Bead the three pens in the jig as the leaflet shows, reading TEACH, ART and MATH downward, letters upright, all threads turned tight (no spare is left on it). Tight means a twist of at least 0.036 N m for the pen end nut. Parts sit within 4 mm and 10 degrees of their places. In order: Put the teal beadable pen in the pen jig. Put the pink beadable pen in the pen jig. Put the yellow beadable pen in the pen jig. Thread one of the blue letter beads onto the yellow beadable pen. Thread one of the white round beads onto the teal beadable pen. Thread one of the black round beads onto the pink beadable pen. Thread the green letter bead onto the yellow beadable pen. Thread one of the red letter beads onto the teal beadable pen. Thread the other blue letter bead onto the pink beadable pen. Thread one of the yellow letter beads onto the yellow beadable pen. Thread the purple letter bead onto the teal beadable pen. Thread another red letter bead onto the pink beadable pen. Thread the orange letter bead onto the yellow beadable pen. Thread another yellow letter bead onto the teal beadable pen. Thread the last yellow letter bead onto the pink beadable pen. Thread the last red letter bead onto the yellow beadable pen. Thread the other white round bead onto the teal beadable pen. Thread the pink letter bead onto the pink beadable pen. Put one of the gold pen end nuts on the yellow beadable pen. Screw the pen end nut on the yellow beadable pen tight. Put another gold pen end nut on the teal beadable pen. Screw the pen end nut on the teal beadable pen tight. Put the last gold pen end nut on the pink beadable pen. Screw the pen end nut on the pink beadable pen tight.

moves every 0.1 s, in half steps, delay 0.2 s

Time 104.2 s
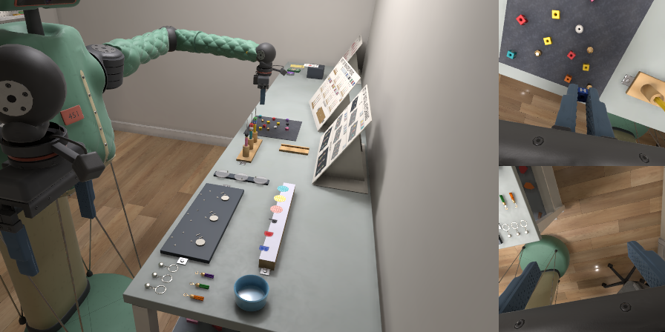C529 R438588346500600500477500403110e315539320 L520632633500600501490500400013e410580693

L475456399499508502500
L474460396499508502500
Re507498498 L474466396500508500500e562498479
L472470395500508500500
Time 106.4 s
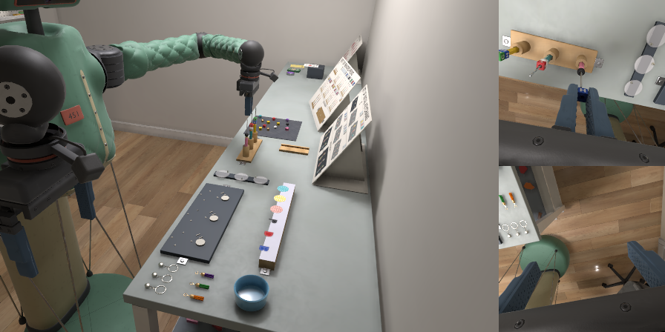C529 R438588346500600500477500403110e315539320 L505621566500600500476500403013e448582677

L499502502
L497506501
L495508502
L495508502
L497508501
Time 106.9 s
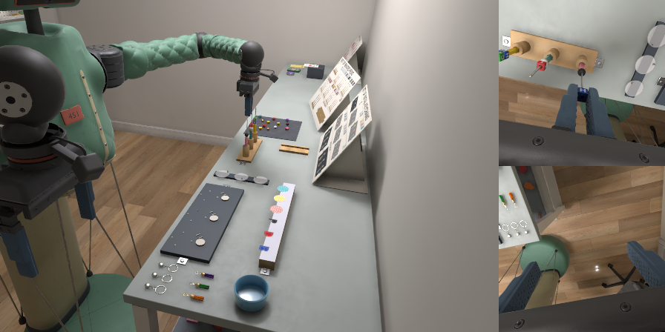C529 R438588346500600500477500403110e315539320 L505623566500600500476500403013e448582677

L497508501
L497508501
L499508502
L499508502
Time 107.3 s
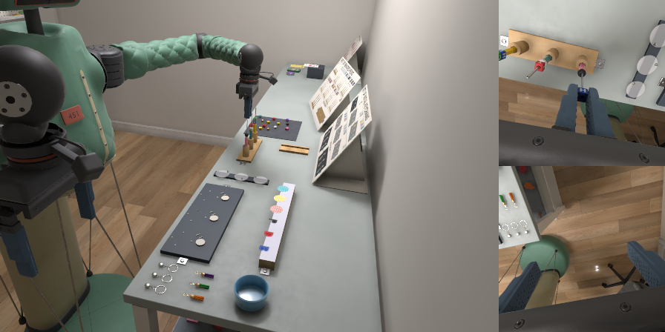C529 R438588346500600500477500403110e315539320 L504625566500600500476500403013e448583677

L497508501
L497508501
L497510501e504496499
L499510502
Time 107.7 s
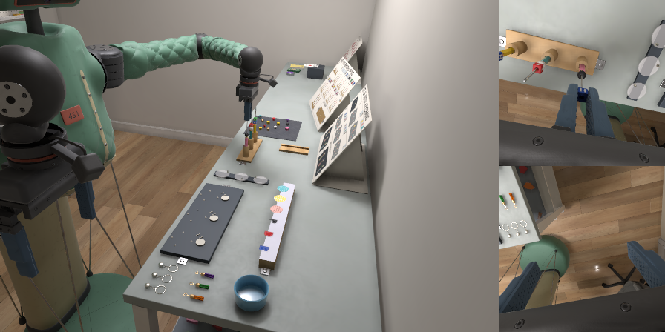C529 R438588346500600500477500403110e315539320 L505627566500600500476500403013e447583678

L499508502
L497508501
L497508501
L497508501
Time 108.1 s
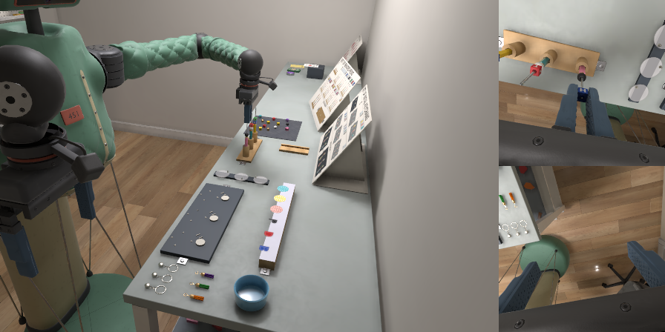C529 R438588346500600500477500403110e315539320 L505629566500600500476500403013e447583678

L497508501
L499508502
L499508504
L497508501
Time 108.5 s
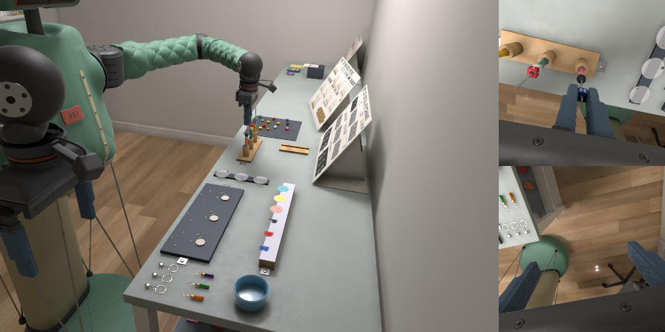C529 R438588346500600500477500403110e315539320 L504632566500600500476500403013e447584678

L497510501
L499510502
L499508502
L497508501
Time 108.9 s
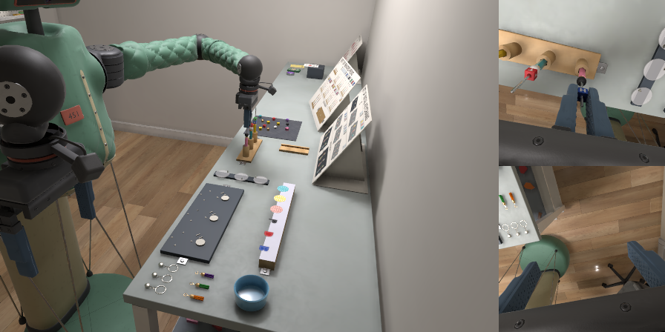C529 R438588346500600500477500403110e315539320 L504634566500600500476500403013e447584678

L497508501
L497508501
L499508502
L499508502
